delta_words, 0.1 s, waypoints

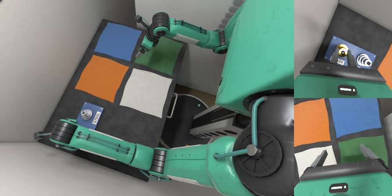R -26 657 496, -41 90 14, 34 1 94, 110. L -360 691 37, -38 93 3, 6 -1 100, 26. Base. Camera 1606, 0 96 30, 100 0 0

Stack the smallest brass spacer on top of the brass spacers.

R left 1 down 1 tipright 1 L down 16 tipaway 0 close 26 B500500500
